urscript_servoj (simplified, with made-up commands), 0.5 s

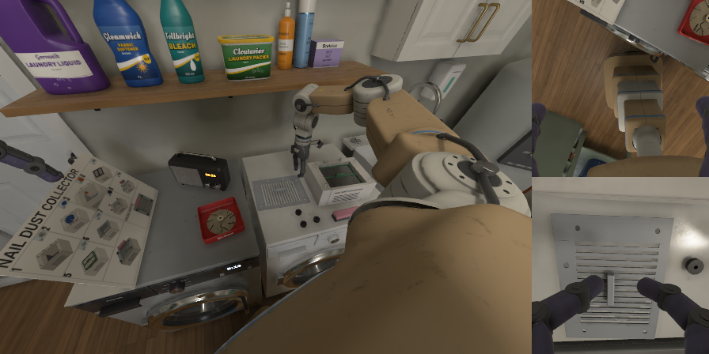R joints 96 62 -114 66 -74 10 -51, 376 -558 130, -1 0 -100, -83 56 1, 28, tips 0 -23 146, 0 22 146. L joints 156 -10 -146 72 -34 80 -89, 399 95 486, 0 0 -100, 0 -100 0, 126, tips 0 75 146, 0 -74 147. Torso joints 622. Base. Head -45 44. Camera 74 -62 645, 51 -51 -70, -71 -71 0
right: servoj([1.6671, 1.0734, -1.9885, 1.1520, -1.2904, 0.1778, -0.8850])
right: rq_move(198)
right: set_thumb([0.000, -0.023, 0.146])
right: set_index([0.000, 0.022, 0.146])
left: servoj([2.7184, -0.1782, -2.5525, 1.2621, -0.5986, 1.3978, -1.5572])
left: rq_move(0)
left: set_thumb([0.000, 0.075, 0.146])
left: set_index([0.000, -0.074, 0.147])
set_torso([0.622])
set_base([0.000, 0.000, 0.0000])
set_head([-0.7841, 0.7687])

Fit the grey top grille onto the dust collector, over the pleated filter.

right: servoj([1.4430, 0.8296, -1.9674, 0.9501, -1.1079, 0.2056, -0.7898])
right: set_index([0.000, 0.023, 0.147])
left: servoj([2.7208, -0.1780, -2.5494, 1.2644, -0.6000, 1.3976, -1.5554])
set_base([0.000, 0.000, -0.0001])
